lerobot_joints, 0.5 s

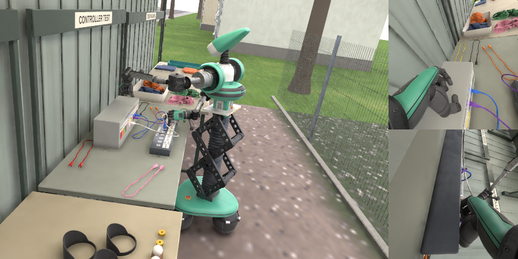R joints 44 9 -108 98 -56 -58 38, 321 211 876, 93 18 -33, -7 95 32, 0, tips 10 37 104, 19 57 108, 7 45 63, -10 44 55, -22 42 51. L joints 88 81 -87 82 123 -65 -31, 484 412 1040, -16 -26 -95, -87 50 1, 14, tips 17 -26 106, 17 -68 108, 6 -43 74, -10 -41 66, -21 -39 60. Torso joints 316. Base. Camera -731 2049 1646, 38 -85 -36, -88 -45 13
{"right_j1.pos": 43.9, "right_j2.pos": 8.7, "right_j3.pos": -108.2, "right_j4.pos": 98.0, "right_j5.pos": -56.2, "right_j6.pos": -58.4, "right_j7.pos": 38.4, "right_grip.pos": 0, "right_thumb_x.pos": 9.8, "right_thumb_y.pos": 36.8, "right_thumb_z.pos": 103.7, "right_index_x.pos": 18.8, "right_index_y.pos": 57.0, "right_index_z.pos": 108.1, "right_middle_x.pos": 6.6, "right_middle_y.pos": 45.1, "right_middle_z.pos": 62.5, "right_ring_x.pos": -9.8, "right_ring_y.pos": 43.5, "right_ring_z.pos": 55.4, "right_little_x.pos": -22.4, "right_little_y.pos": 41.6, "right_little_z.pos": 51.0, "left_j1.pos": 88.4, "left_j2.pos": 80.7, "left_j3.pos": -87.0, "left_j4.pos": 81.8, "left_j5.pos": 123.2, "left_j6.pos": -64.6, "left_j7.pos": -31.3, "left_grip.pos": 15, "left_thumb_x.pos": 17.3, "left_thumb_y.pos": -26.1, "left_thumb_z.pos": 106.0, "left_index_x.pos": 17.3, "left_index_y.pos": -67.8, "left_index_z.pos": 107.6, "left_middle_x.pos": 6.2, "left_middle_y.pos": -43.3, "left_middle_z.pos": 74.3, "left_ring_x.pos": -9.9, "left_ring_y.pos": -40.6, "left_ring_z.pos": 66.0, "left_little_x.pos": -21.1, "left_little_y.pos": -39.3, "left_little_z.pos": 59.8, "t1.pos": 316.4, "forward.pos": 0.0, "left.pos": 0.0, "turn_left.pos": 0.0}

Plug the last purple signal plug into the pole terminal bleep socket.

{"right_j1.pos": 43.0, "right_j2.pos": 8.6, "right_j3.pos": -109.1, "right_j4.pos": 95.9, "right_j5.pos": -58.1, "right_j6.pos": -58.0, "right_j7.pos": 40.1, "right_grip.pos": 0, "right_thumb_x.pos": 18.7, "right_thumb_y.pos": 58.2, "right_thumb_z.pos": 91.0, "right_index_x.pos": 23.7, "right_index_y.pos": 33.3, "right_index_z.pos": 89.2, "right_middle_x.pos": 6.6, "right_middle_y.pos": 44.9, "right_middle_z.pos": 61.8, "right_ring_x.pos": -9.8, "right_ring_y.pos": 43.6, "right_ring_z.pos": 55.3, "right_little_x.pos": -22.1, "right_little_y.pos": 41.5, "right_little_z.pos": 51.2, "left_j1.pos": 88.4, "left_j2.pos": 80.6, "left_j3.pos": -86.9, "left_j4.pos": 81.6, "left_j5.pos": 123.3, "left_j6.pos": -64.6, "left_j7.pos": -31.4, "left_grip.pos": 15, "left_thumb_x.pos": 17.3, "left_thumb_y.pos": -25.9, "left_thumb_z.pos": 106.0, "left_index_x.pos": 17.2, "left_index_y.pos": -67.7, "left_index_z.pos": 107.6, "left_middle_x.pos": 6.2, "left_middle_y.pos": -43.3, "left_middle_z.pos": 74.4, "left_ring_x.pos": -10.0, "left_ring_y.pos": -40.7, "left_ring_z.pos": 65.9, "left_little_x.pos": -20.9, "left_little_y.pos": -39.3, "left_little_z.pos": 60.0, "t1.pos": 316.2, "forward.pos": -0.2, "left.pos": 0.1, "turn_left.pos": 0.0}
